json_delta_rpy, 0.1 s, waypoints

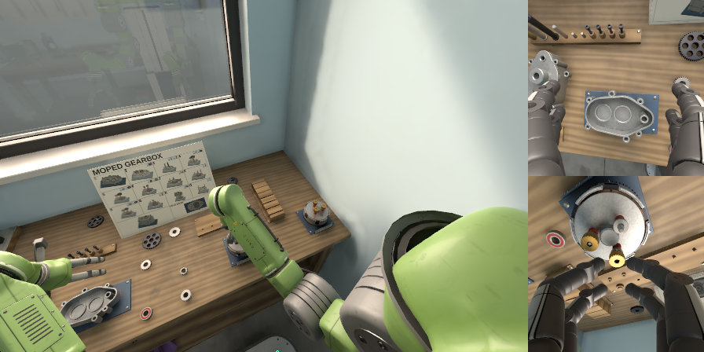R 507 -108 117, 27 -13 -95, 43 90 0, 25, tips 19 -20 147, 18 20 146, -18 19 146, -18 -19 146. L 511 394 165, 40 14 -91, 3 -99 -15, 126, tips 18 74 147, 18 -74 147, -18 -74 147, -18 74 147. Base. Camera 106 -32 779, 64 -28 -72, -41 -91 0

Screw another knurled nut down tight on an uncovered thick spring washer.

{"right": {"position": {"x": 1.1, "y": 6.8, "z": 0.4}, "rotation": {"roll": 0.0, "pitch": 0.1, "yaw": 29.0}, "thumb": {"thumb_x": 0.0, "thumb_y": -0.1, "thumb_z": 0.0}, "index": {"index_x": 0.0, "index_y": -0.4, "index_z": 0.0}, "middle": {"middle_x": 0.0, "middle_y": 0.7, "middle_z": 0.3}, "ring": {"ring_x": 0.0, "ring_y": -1.0, "ring_z": 0.5}}, "left": {"position": {"x": 0.3, "y": 0.6, "z": -0.5}}, "base": {"forward": -0.2, "left": 0.0, "turn_left": 0.0}}
